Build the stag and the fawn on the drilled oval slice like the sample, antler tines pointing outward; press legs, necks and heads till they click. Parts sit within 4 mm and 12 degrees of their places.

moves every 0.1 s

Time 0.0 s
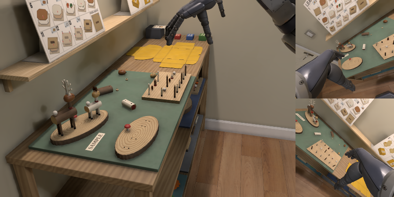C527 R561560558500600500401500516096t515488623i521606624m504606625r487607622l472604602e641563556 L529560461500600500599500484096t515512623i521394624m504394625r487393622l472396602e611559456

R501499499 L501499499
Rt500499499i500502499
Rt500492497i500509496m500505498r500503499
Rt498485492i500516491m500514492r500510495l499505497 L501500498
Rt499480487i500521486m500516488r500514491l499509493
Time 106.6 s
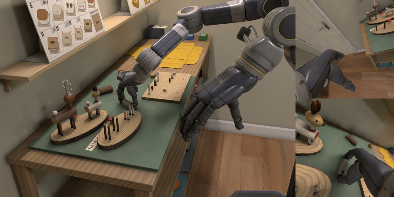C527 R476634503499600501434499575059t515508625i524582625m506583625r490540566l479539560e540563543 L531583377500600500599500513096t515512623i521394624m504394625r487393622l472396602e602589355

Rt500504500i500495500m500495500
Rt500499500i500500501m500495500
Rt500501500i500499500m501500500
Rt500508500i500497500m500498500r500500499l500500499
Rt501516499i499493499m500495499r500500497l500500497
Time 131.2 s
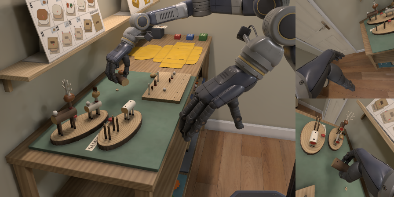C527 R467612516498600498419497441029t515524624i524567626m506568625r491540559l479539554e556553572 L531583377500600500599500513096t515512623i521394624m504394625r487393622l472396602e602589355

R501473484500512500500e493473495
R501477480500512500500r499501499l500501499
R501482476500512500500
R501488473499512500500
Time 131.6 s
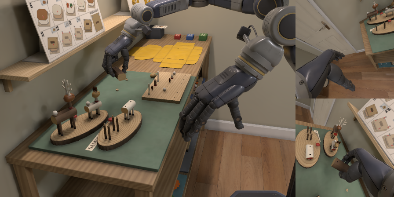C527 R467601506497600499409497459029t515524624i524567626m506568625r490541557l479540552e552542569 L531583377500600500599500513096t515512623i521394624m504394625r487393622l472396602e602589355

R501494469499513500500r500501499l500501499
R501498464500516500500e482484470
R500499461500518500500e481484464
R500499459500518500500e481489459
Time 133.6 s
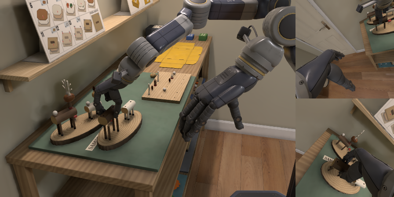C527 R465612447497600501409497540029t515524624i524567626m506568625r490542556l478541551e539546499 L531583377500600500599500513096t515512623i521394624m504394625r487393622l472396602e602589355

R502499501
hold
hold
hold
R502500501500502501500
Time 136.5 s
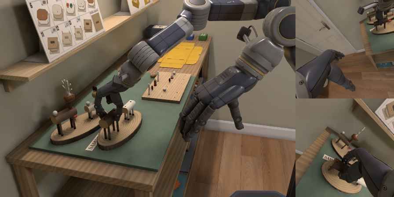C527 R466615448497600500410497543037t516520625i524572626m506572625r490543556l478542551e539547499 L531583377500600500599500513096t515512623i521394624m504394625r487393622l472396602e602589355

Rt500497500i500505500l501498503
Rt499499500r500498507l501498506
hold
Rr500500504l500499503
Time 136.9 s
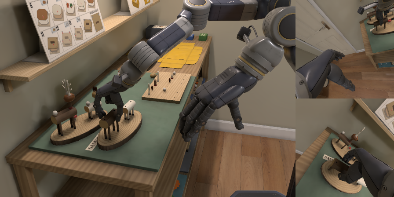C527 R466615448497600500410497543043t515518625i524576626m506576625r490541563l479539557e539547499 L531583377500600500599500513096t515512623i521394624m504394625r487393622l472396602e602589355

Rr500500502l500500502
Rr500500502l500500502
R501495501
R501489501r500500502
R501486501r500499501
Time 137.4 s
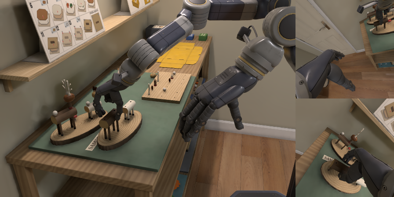C527 R465613448496600500410497543043t515518625i524576626m506576625r490541565l479539559e538546499 L531583377500600500599500513096t515512623i521394624m504394625r487393622l472396602e602589355

R502486501
R502490501
hold
R501499502
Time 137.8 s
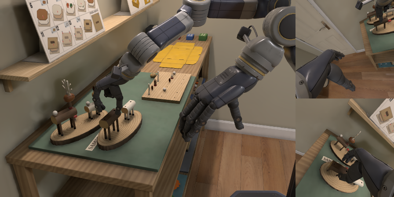C527 R466609448497600500410497543043t515518625i524576626m506576625r490540566l479539559e538544500 L531583377500600500599500513096t515512623i521394624m504394625r487393622l472396602e602589355

hold
R501499501
hold
Rt502501500i500502500
Rt524513499i501515500m500509502r500499503l500500501
Rt547534488i502539493m500529503r499505528l500500512
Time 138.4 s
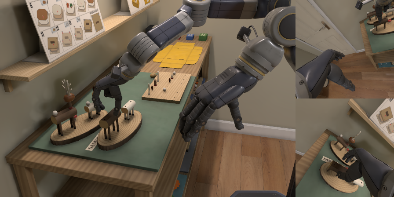C527 R466609448497600500410497543044t529524625i524585626m507581626r491539568l479539560e538544500 L531583377500600500599500513096t515512623i521394624m504394625r487393622l472396602e602589355

Rt550554472i503557477m499560490r495542553l494515536
Rt527565457i501546477m498563479r491587540l483556541
Rt494557459i501527480m498545476r491598503l480577517
Rt484535474i500511489r498562483l483565492
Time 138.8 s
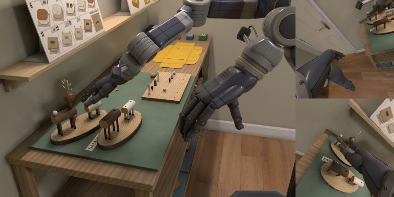C527 R466609448497600500410497543033t565595580i526639602m505649607r481630611l461601601e538544500 L531583377500600500599500513096t515512623i521394624m504394625r487393622l472396602e602589355

Rt493512490i500504496r501522486l495532484
Rt501495503i495485514m499486511r502498501l500510492
Rt497479513i490451529m499442522r503464516l503488508
Rt484467514i491422526m500404497r505418503l510446513
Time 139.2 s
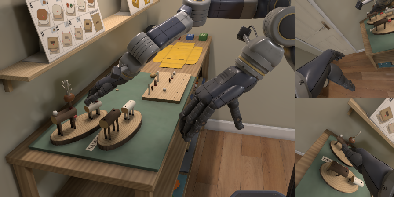C527 R466609448497600500410497543018t559595582i521625614m504631619r483629610l459617591e538544500 L531583377500600500599500513096t515512623i521394624m504394625r487393622l472396602e602589355

Rt471458504i496426511m502412463r506412468l517423487
Rt469462494i500455499m503451449r505441451l515438462
Rt478474492i500483497r503480463l512473463
Rt489489496i500496499m500499489l505496479
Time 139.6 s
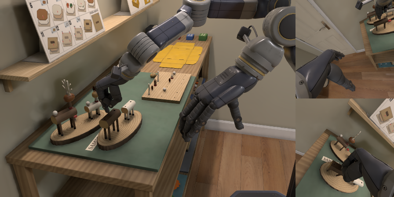C527 R466609448497600500410497543000t525548582i516553626m506544576r490540572l477539565e538544500 L531583377500600500599500513096t515512623i521394624m504394625r487393622l472396602e602589355

Rt497497498i500497499m500500497r500499493l501500492
R501497502500499500500t497497498i501495499r500500495
R502493502500497500500i500498500
R502490503500493501500t498498499i500498499e497490511
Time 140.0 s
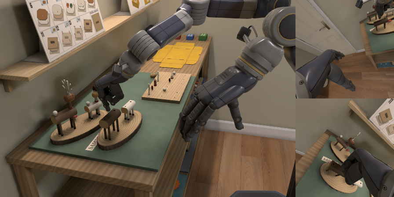C527 R466607448496600500408497540000t521544580i517550625m506544574r490540567l478539560e538544501 L531583377500600500599500513096t515512623i521394624m504394625r487393622l472396602e602589355

R502492504500487502500
R503495505500483502500
R504498505499482502500
R503498506499482502500i500502501
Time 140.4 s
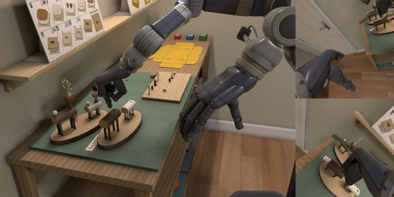C527 R466606450493600499401493515000t521544580i518546624m506544574r490540566l478539560e536540512 L531583377500600500599500513096t515512623i521394624m504394625r487393622l472396602e602589355

R504500506500482502500e498495525
R503500505499482503500
R503501505499482502500
R503502505499482502500
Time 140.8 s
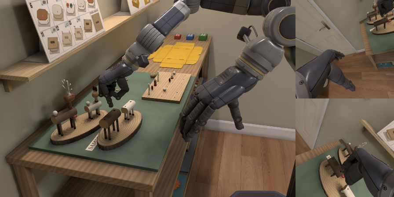C527 R467606452491599496401490487000t521544580i518548624m506544574r490540566l478539560e535538524 L531583377500600500599500513096t515512623i521394624m504394625r487393622l472396602e602589355

R502503504499483502500
R502505503499486502500
R502507502499491501500e501504509
R502508501499495500500
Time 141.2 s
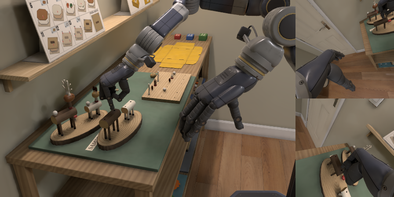C527 R468609452489599493405488471000t521544580i518548625m506544574r490540566l478539560e536540531 L531583377500600500599500513096t515512623i521394624m504394625r487393622l472396602e602589355

R501509502
R501510502
R501510501
R502514501
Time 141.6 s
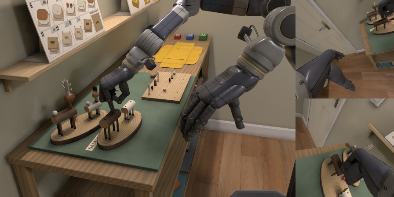C527 R467611452488599492406486469000t521544580i518545624m506544574r490540566l478539560e536542531 L531582377500600500599500513096t515512623i521394624m504394625r487393622l472396602e602589355

R502518502i499503501
R502522502
R502526502
R503528502
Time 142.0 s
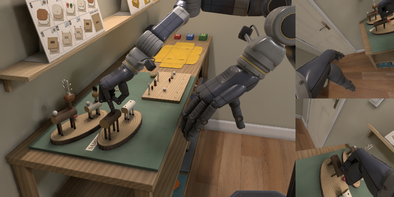C527 R467611452487599491406485469000t521544580i518542622m506544574r490540566l478539560e536544531 L531582377500600500599500513096t515512623i521394624m504394625r487393622l472396602e601589355

hold
Ri498508503
Ri498509503
hold
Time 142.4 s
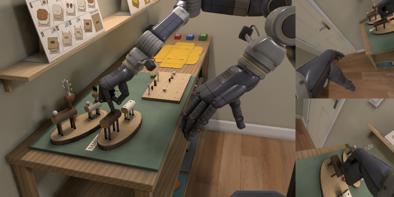C527 R467611452487599490406485469000t521544580i518542622m506544574r490540566l478539560e536544531 L532582377500600500599500513096t515512623i521394624m504394625r487393622l472396602e601589355

R505525502i498510503
R504517502i497513504e500500496
R503510502i497513504
R502504502i498510503
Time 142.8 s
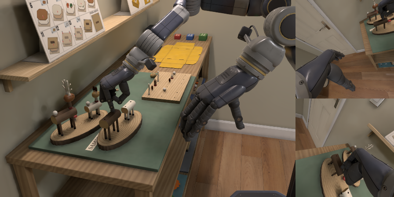C527 R468611452488599491406486469000t521544580i517546624m506544574r490540566l478539560e536542531 L531583377500600500599500513096t515512623i521394624m504394625r487393622l472396602e601589355

R501499502i498510503
R501492500501499499500i498509502
R500488497500496500500i498507502
R498489493500491501500i500497499
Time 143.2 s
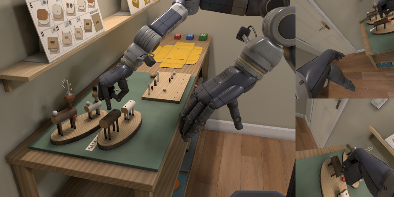C527 R467608451490599492407488464000t521544580i516555627m506544574r490540566l478539560e536541531 L531583377500600500599500513096t515512623i521394624m504394625r487393622l472396602e601589355

R496493490500487501500i501495498
R495497488500486500500i501494498
R495500488500486500500i501496499
R496502489500487500500i500499500
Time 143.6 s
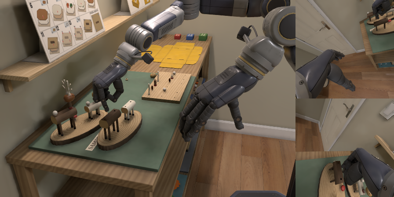C527 R465607446491599491416488448000t521544580i517549625m506544574r490540566l478539560e535545529 L531582377500600500599500513096t515512623i521394624m504394625r487393622l472396602e602589355

R497504492500490500500i500499500e500510491
R499506496500494500500i500499500
R501508499500497500500
R501510501
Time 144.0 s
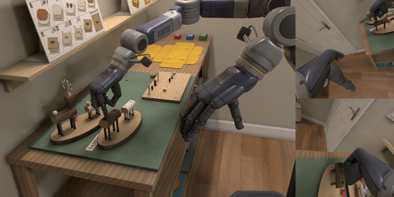C527 R464610443493599490422488439000t521544580i517548625m506544574r490540566l478539560e535549526 L531583377500600500599500513096t515512623i521394624m504394625r487393622l472396602e602589355

R501510501
R501510501
R502514502
R502518502i499503501
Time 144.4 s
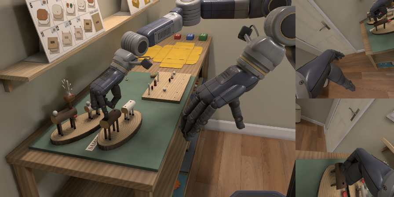C527 R463611443492599488422486439000t521544580i518545623m506544574r490540566l478539560e535551526 L531582377500600500599500513096t515512623i521394624m504394625r487393622l472396602e602589355

R502522503
R502526504
R503528504i499506502
R504528504503499498500
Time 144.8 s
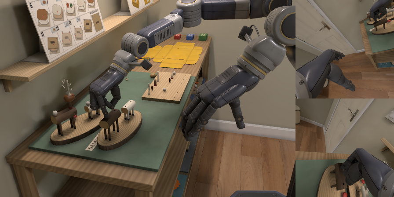C527 R463611443490599487422484440000t521544580i518544623m506544574r490540566l478539560e535552525 L532582377500600500599500513096t515512623i521394624m504394625r487393622l472396602e602589355

hold
hold
R504520503i499507502
R504512503
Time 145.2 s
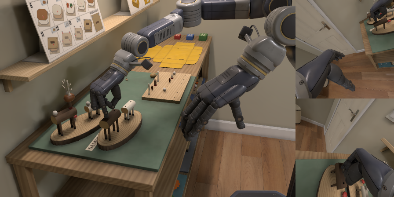C527 R463611443491599487422485439000t521544580i518545623m506544574r490540566l478539560e536552526 L531582377500600500599500513096t515512623i521394624m504394625r487393622l472396602e602589355

R503506503i499507502
R503499503i499506502e500492501
R504491505i499506502
R505484508i499508502
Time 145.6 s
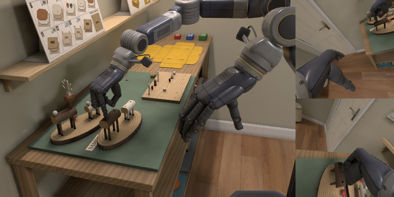C527 R464609444493599490422488439000t521544580i517550625m506544574r490540566l478539560e535549527 L530583377500600500599500513096t515512623i521394624m504394625r487393622l472396602e602589355

R509485519i500501500
R514490531i500498499
R517496540i500498499e508490540
R519499543i500502501
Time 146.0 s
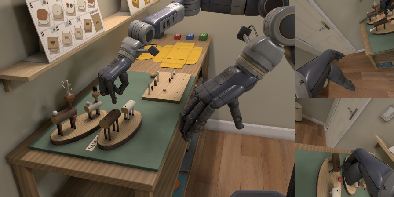C527 R470605458492599490422488439000t521544580i518546624m506544574r490540566l478539560e538544541 L531582377500600500599500513096t515512623i521394624m504394625r487393622l472396602e602589355

R518503539i500502501
R516507533
R512512526
R509517519e506507514
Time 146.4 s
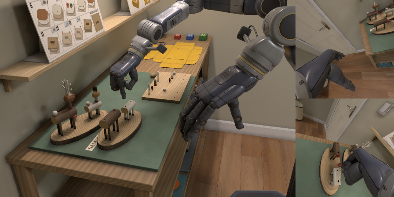C527 R476610471492599490422488439000t521544580i518548625m506544574r490540566l478539560e543545556 L531582377500600500599500513096t515512623i521394624m504394625r487393622l472396602e602589356

R505519511e503505506
R503517505e500508500
R501513501
R501511501
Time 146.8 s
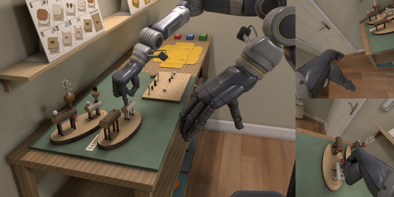C527 R477616473493599489422488439000t521544580i518547624m506544574r490540566l478539560e544548557 L531582377500600500599500513096t515512623i521394624m504394625r487393622l472396602e601589355

R501509501
R502513501
R502517501
R502521502i499503501
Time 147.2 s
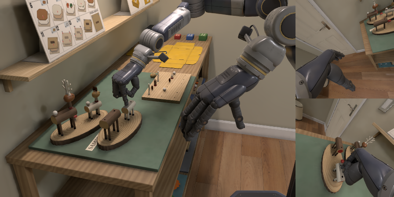C527 R476617473491599488422485439000t521544580i518545624m506544574r490540566l478539560e544550557 L531582377500600500599500513096t515512623i521394624m504394625r487393622l472396602e601589355

R503525503
R503527504i499505502
R504528504
hold
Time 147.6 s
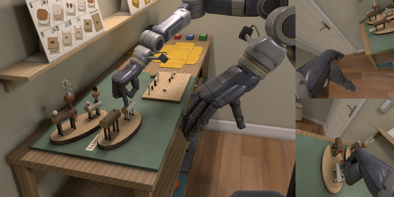C527 R476617472490599487422484439000t521544580i518544623m506544574r490540566l478539560e544551557 L532582377500600500599500513096t515512623i521394624m504394625r487393622l472396602e601589355

Ri499505502
Ri498508503
R504527504i499506502
R504520504i498507502e498501496
R504512504
